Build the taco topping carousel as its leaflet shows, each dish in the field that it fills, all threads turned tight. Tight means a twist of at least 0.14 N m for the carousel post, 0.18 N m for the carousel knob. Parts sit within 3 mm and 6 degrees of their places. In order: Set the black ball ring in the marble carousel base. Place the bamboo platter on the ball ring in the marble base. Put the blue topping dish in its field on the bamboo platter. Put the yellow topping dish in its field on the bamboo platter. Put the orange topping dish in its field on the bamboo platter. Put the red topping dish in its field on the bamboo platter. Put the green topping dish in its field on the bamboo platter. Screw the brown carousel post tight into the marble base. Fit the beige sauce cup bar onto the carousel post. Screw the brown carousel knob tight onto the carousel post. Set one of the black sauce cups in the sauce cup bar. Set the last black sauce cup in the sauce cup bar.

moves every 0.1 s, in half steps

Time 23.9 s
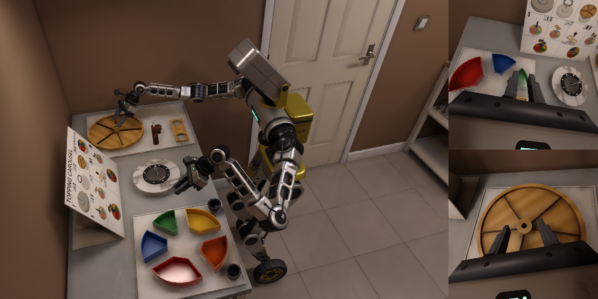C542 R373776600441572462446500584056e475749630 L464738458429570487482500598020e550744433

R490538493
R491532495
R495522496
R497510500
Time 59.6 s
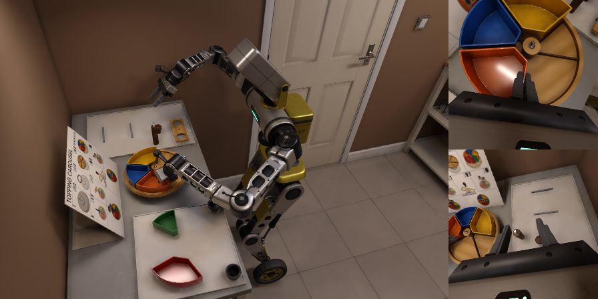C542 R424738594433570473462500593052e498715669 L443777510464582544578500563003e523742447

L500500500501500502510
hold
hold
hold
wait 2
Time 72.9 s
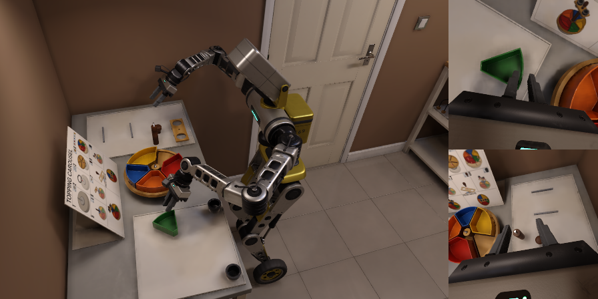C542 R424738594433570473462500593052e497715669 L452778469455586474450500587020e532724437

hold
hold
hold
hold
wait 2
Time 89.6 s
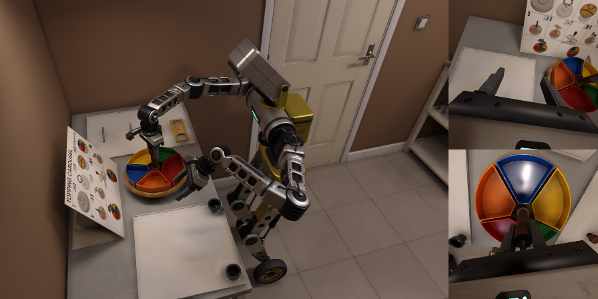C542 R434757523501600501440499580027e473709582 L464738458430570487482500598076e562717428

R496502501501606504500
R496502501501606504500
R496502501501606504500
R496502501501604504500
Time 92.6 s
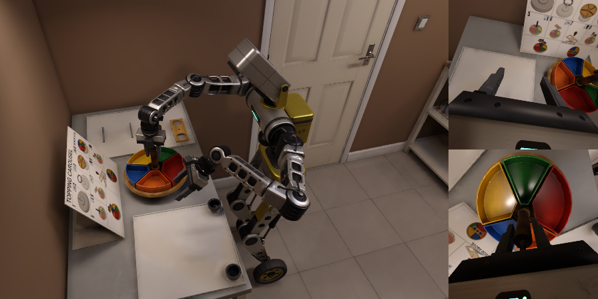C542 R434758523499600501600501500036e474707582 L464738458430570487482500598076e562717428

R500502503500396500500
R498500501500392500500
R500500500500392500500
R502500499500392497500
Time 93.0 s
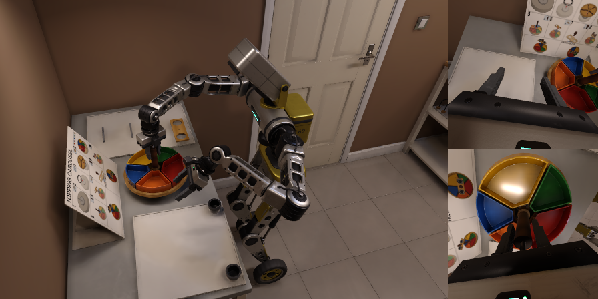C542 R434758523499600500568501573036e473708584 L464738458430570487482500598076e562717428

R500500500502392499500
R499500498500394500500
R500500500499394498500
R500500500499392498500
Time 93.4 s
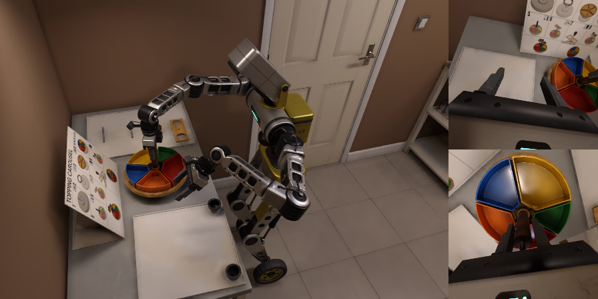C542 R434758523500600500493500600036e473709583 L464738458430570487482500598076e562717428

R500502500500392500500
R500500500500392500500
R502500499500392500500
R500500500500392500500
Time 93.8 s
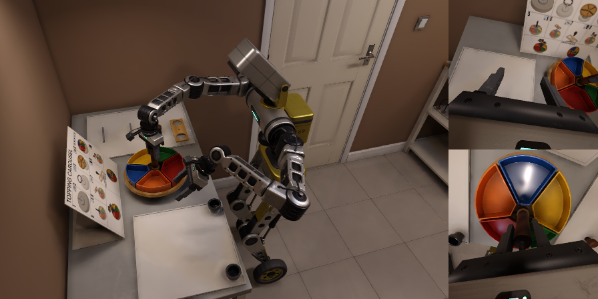C542 R434758523500600500421500562036e473710583 L464738458430570487482500598076e562717428

R500500500500392500500
R500500500502394499500
R500500500502394499500
R500500500499392498500
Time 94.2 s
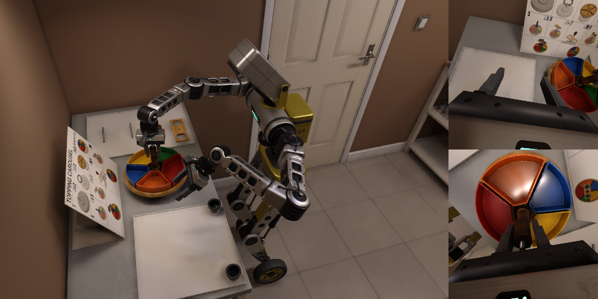C542 R434758523501600501401501485036e473710582 L464738458430570487482500598076e562717428

R500500500499392498500
R501500502500392500500
R500500500500392500500
R498500501502394499500
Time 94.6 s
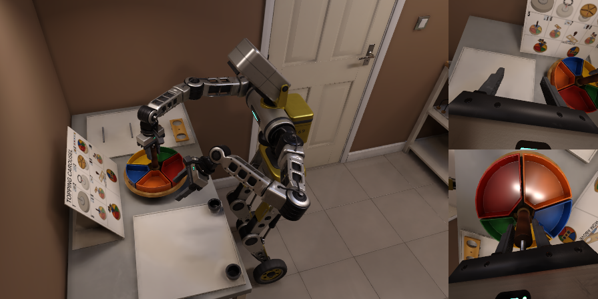C542 R434758523500600501445501417036e473711582 L464738458430570487482500598076e562717428

R500500500502394499500
R500500500499392498500
R500500500499392498500
R498500501502392499500
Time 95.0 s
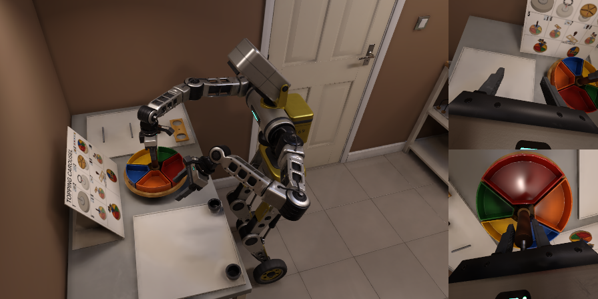C542 R434758523500600502524501403036e473711582 L464738458430570487482500598076e562717428

R500500500502392499500
R500500500500404500500
R500500500500444500500
R500500500500482500500
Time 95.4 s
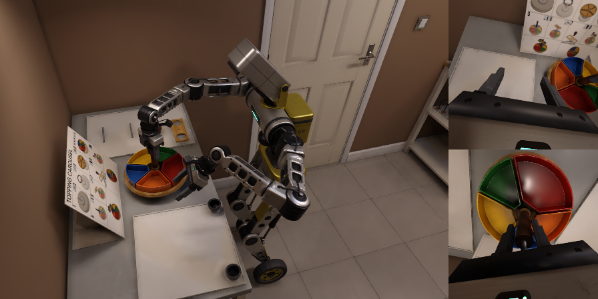C542 R434758523499600502572502430036e473711582 L464738458430570487482500598076e562717428

hold
R500500500500500500464
hold
hold
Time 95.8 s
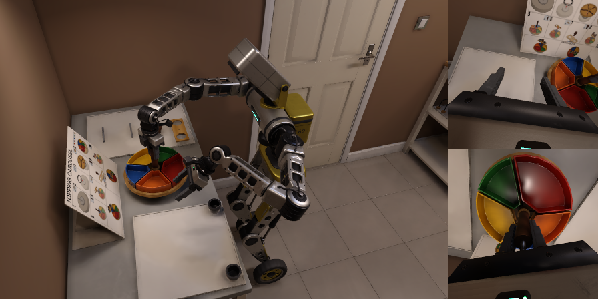C542 R434758523500600502572501431027e473711582 L464738458430570487482500598076e562717428

hold
R498500501501510502500
R498500501501550502500
R498500501501590502500
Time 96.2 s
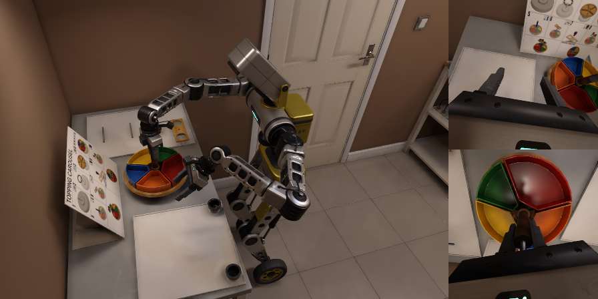C542 R434758523500600501552501414027e473711582 L464738458430570487482500598076e562717428

R498500501501606502500
R498500501501608502500
R498500501501608502500
R498500501501608502500
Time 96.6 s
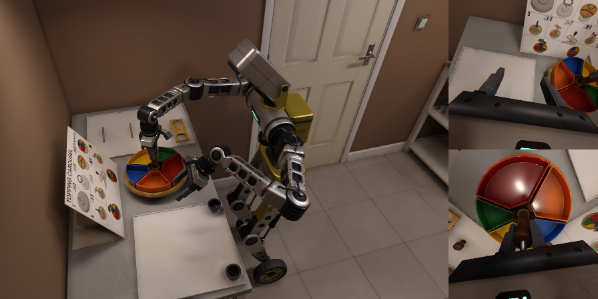C542 R434758523501600501472501404027e473711582 L464738458430570487482500598076e562717428

R498500501503608500500
R500500503503608500500
R500500503503608500500
R500500503503608500500
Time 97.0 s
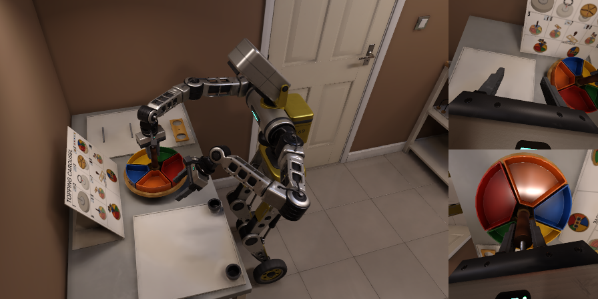C542 R434758523501600500410501456027e473711583 L464738458430570487482500598076e562717428

R500500503503608500500
R500500503503608500500
R500500503503608500500
R500500503502608499500
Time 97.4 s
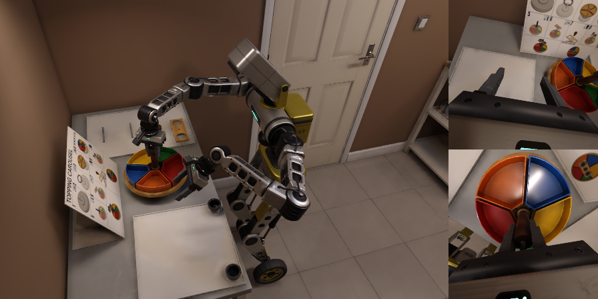C542 R434758523500600499407500536027e473711583 L464738458430570487482500598076e562717428

R500500503502608499500
R500500503502608499500
R500500503500608500500e499490498
R500500503500608500500
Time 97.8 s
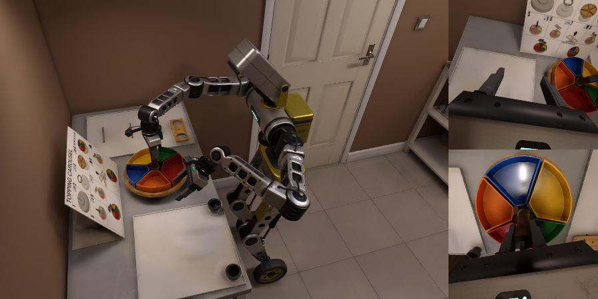C542 R434758523500600499464500593027e473709584 L464738458430570487482500598076e562717428

R498500501500608500500
R498500501500608500500
R498500501501610502500
R498500501501610502500
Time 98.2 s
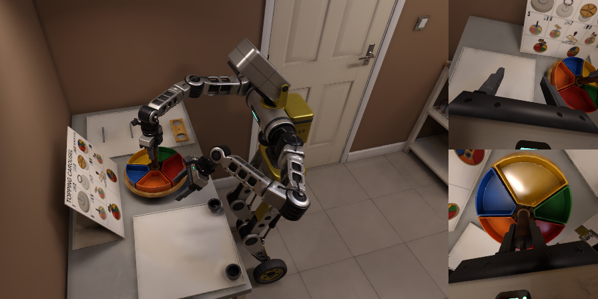C542 R434758523499600500545500589027e473709583 L464738458430570487482500598076e562717428

R498500501501608502500
R498500501501608502500
R498500501501608502500
R498500501501608502500
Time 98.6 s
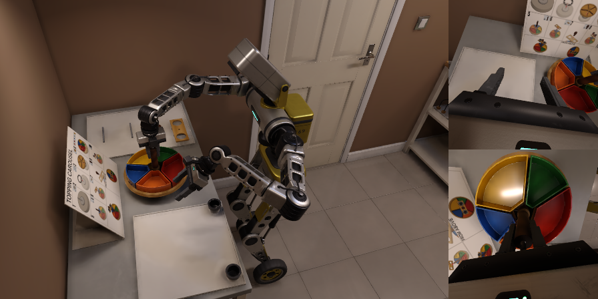C542 R434758523500600501596500528027e473708583 L464738458430570487482500598076e562717428

R498500501501608502500
R498500501501598502500
R498500501501558502500
hold
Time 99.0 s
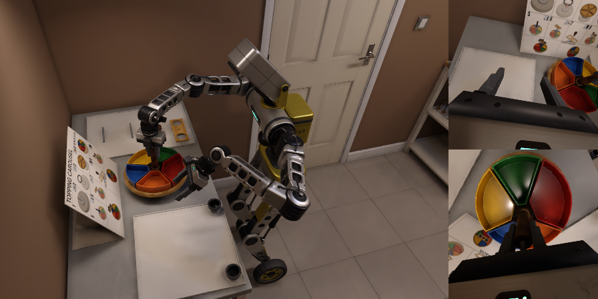C542 R434758523500600501596500472027e474707583 L464738458430570487482500598076e562717428

hold
R498500501501500502510
R498500501501500502509
hold
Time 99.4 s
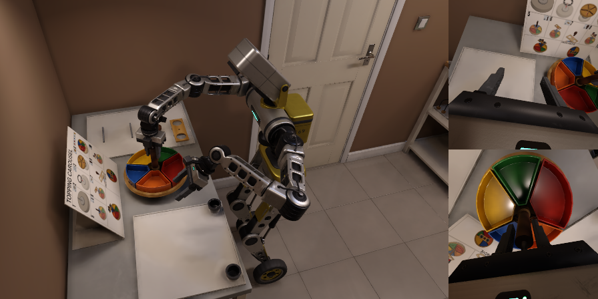C542 R433758523499600501596501471036e474707583 L464738458430570487482500598076e562717428

hold
hold
R500500500500470500500
R500500500500426500500
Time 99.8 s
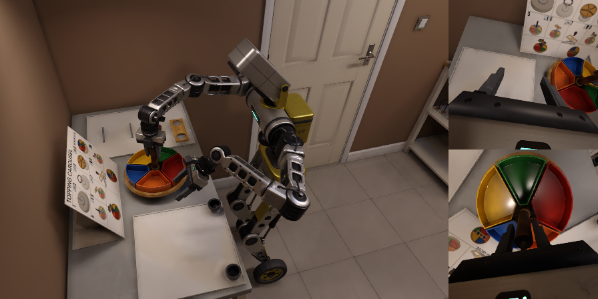C542 R433758523499600501599501488036e474707583 L464738458430570487482500598076e562717428

R500502500500400500500
R500500500500392500500
R500500500500392500500
R502500499502392499500
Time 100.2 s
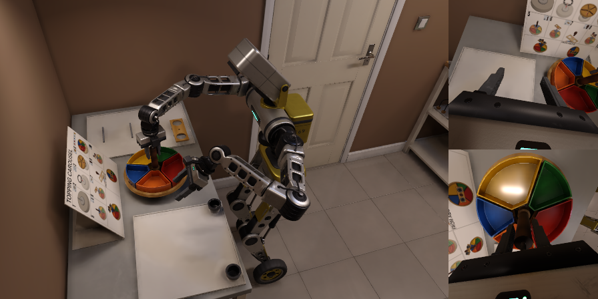C542 R433758523499600500576501564036e473708584 L464738458430570487482500598076e562717428

R502500499502392499500
R502500499500392500500
R500500500500392500500
R500500500500392500500
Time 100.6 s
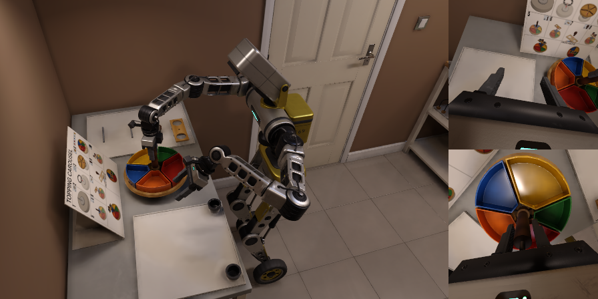C542 R434758523499600500504500600036e473709584 L464738458430570487482500598076e562717428

R500500500499392498500
R500500500500392497500
R500500500500392500500
R500500500500392500500
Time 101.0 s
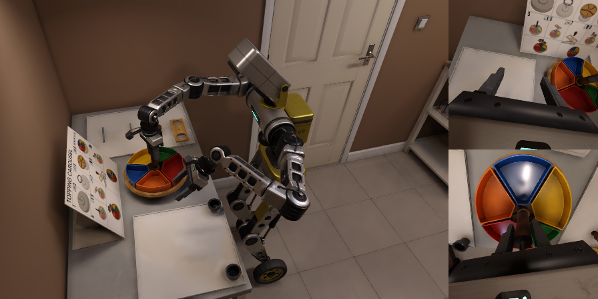C542 R434758523500600500429500570036e473710583 L464738458430570487482500598076e562717428

R500500500500392500500
R500500500500392500500
R500500500500392500500
R500500500502392499500
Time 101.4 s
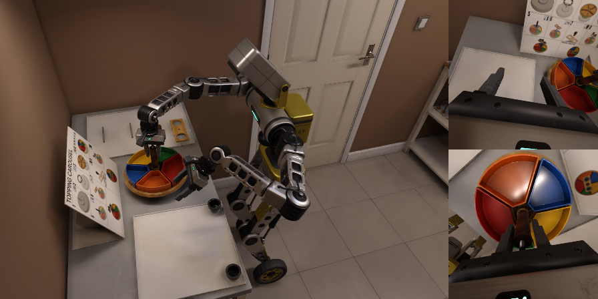C542 R434758523501600500400501495036e473711583 L464738458430570487482500598076e562717428

R500500500502392499500
R500500500499392498500
R500500500499392498500
R500502500500392500500
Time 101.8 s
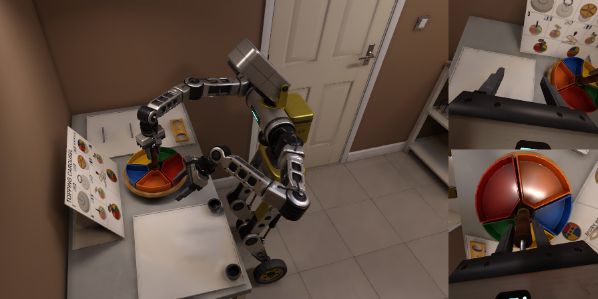C542 R434758523501600501436501423036e473711582 L464738458430570487482500598076e562717428

R500500500500392500500
R498500501502392499500
R498500501502392499500
R500500500499392498500
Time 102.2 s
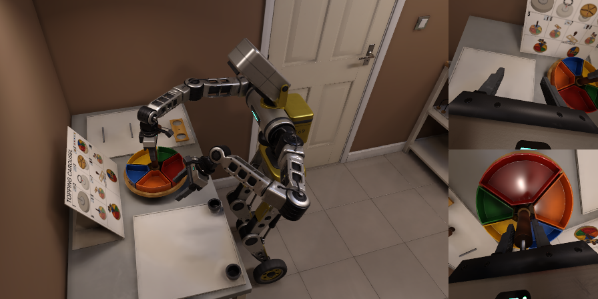C542 R434758523500600502514502401036e473711582 L464738458430570487482500598076e562717428

R500500500499392498500
R500500500500392500500
R500500500500420500500
R500500500500466500500
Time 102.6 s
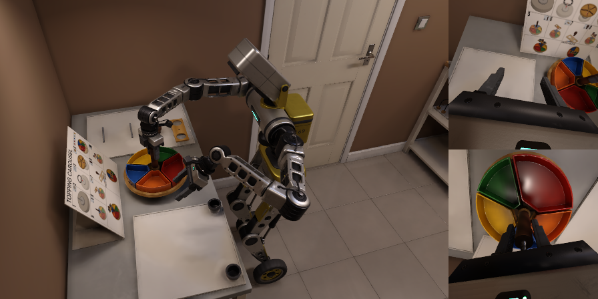C542 R434758523500600501572501431036e473712582 L464738458430570487482500598076e562717428

hold
R500500500500500500464
hold
hold
hold
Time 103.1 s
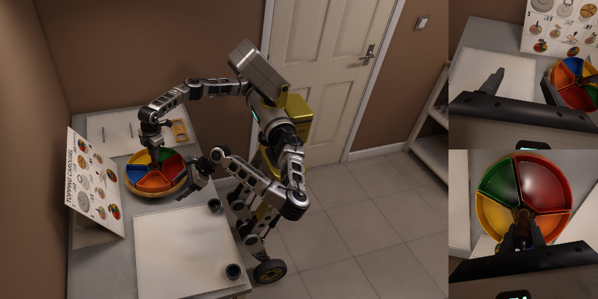C542 R434758523500600501573501431027e473712582 L464738458430570487482500598076e562717428

hold
R498500501501530502500
R498500501501574502500
R498500501501600502500
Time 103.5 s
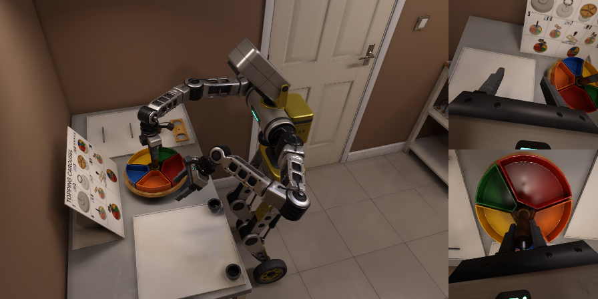C542 R434758523500600501543501410027e473712582 L464738458430570487482500598076e562717428

R498500501501608502500
R498500501501608502500
R498500501503608500500
R498500501503608500500
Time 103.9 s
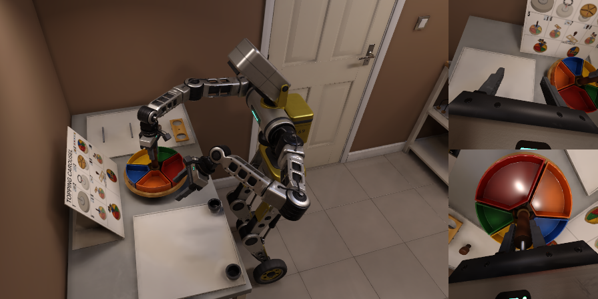C542 R434758523501600501463501407027e473712582 L464738458430570487482500598076e562717428

R500500503503608500500
R500500503503608500500
R500500503503610500500
R500500503503610500500
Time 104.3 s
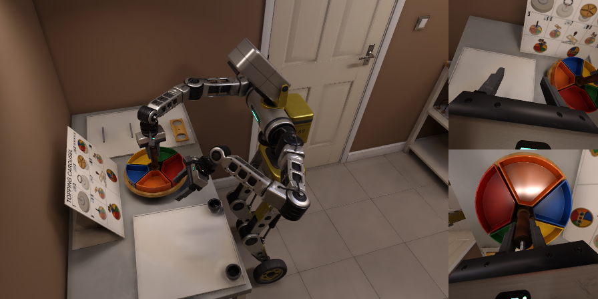C542 R434758523501600500406501465027e473711583 L464738458430570487482500598076e562717428

R500500503503608500500
R498500501503608500500
R498500501502608499500e503490498
R500500503500608500500
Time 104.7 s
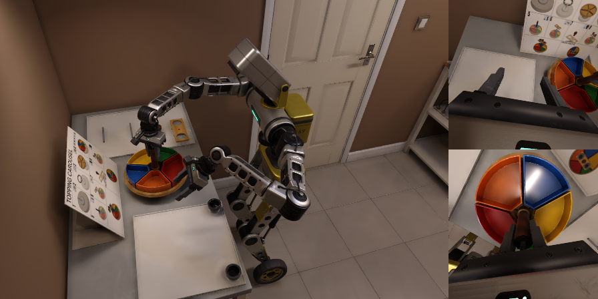C542 R434758523500600499411500545027e473710583 L464738458430570487482500598076e562717428

R500500503500608500500
R498500501500608500500
R498500501500608500500
R498500501500608500500
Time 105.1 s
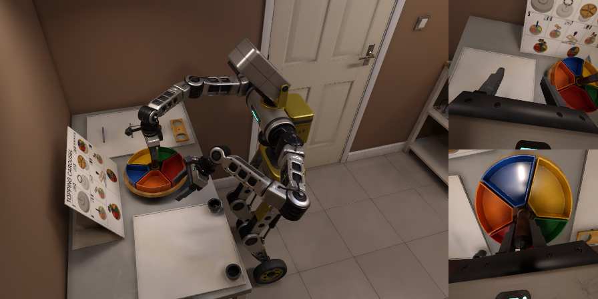C542 R434758523500600499473500596027e473709584 L464738458430570487482500598076e562717428

R498500501500608500500
R498500501501608502500
R498500501501608502500
R498500501501608502500
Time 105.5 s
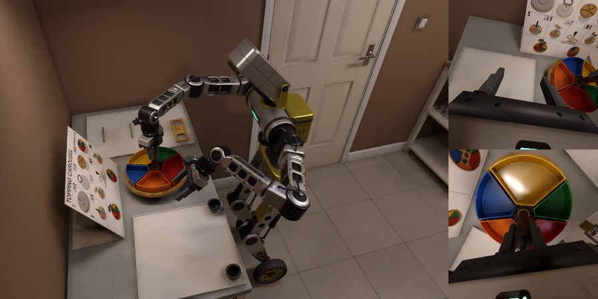C542 R434759523499600500552500585027e473709583 L464738458430570487482500598076e562717428

R498500501501608502500
R498500501501608502500
R498500501501610502500
R498500501501610502500
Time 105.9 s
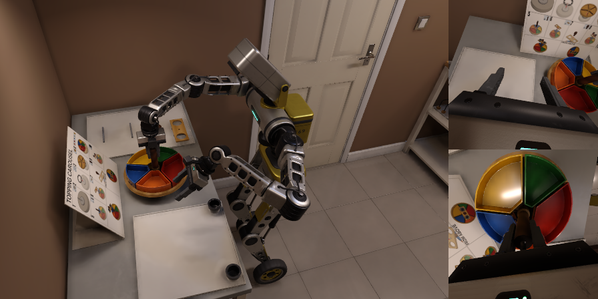C542 R434759523500600501598500519027e473708583 L464738458430570487482500598076e562717428

R498500501501608502500
R498500501501578502500
R498500501501534502500
hold
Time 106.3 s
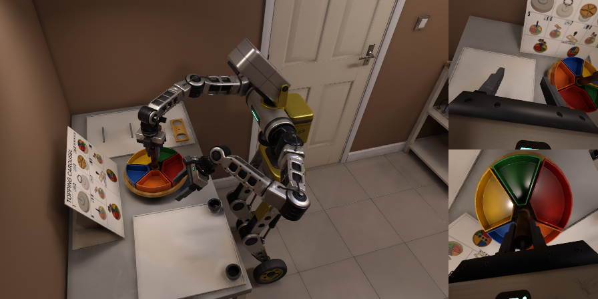C542 R434759523500600501596500473027e474707583 L464738458430570487482500598076e562717428

hold
R498500501501500502510
R498500501501500502509
hold
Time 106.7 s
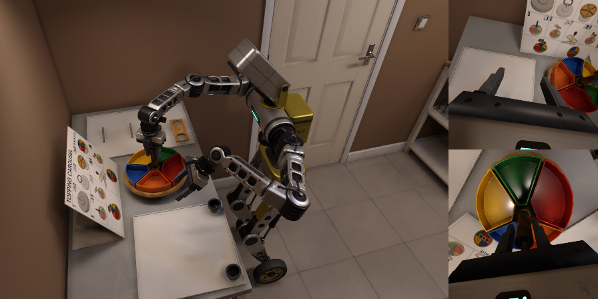C542 R433759523499600501596501473036e474707583 L464738458430570487482500598076e562717428

hold
R502500499500490500500
R500500500500450500500
R500500500500410500500
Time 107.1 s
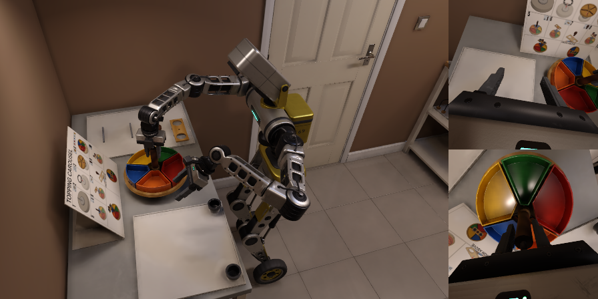C542 R434759523499600501600501499036e473707583 L464738458430570487482500598076e562717428

R500500500502394499500
R500500500502392499500
R502500499500392500500
R500500500500392500500
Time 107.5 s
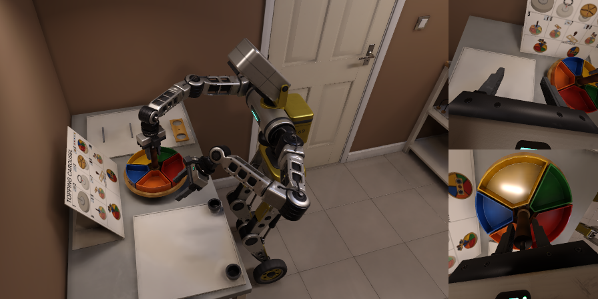C542 R434758523499600501568501573036e473708583 L464738458430570487482500598076e562717428

R500500500500392500500
R500500500500392500500
R500500500500392500500
R500502500502392499500
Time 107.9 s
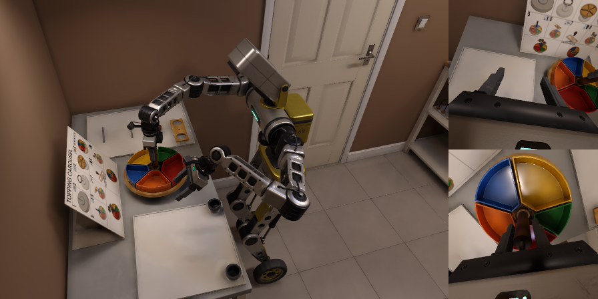C542 R434759523499600500492500600036e473709584 L464738458430570487482500598076e562717428

R500500500502394499500
R502500499499394498500
R500500500499392498500
R500500500500392500500
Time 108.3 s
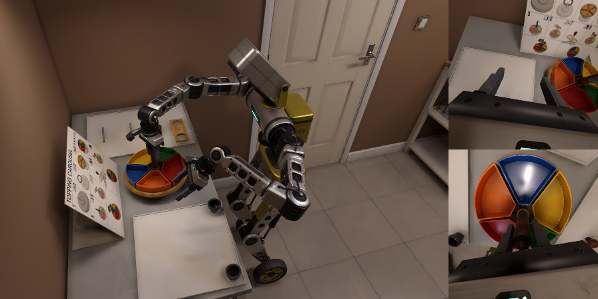C542 R434759523500600500422500562036e473710584 L464738458430570487482500598076e562717428

R500500500500392500500
R500500500500392500500
R500500500502392499500
R500500500502392499500
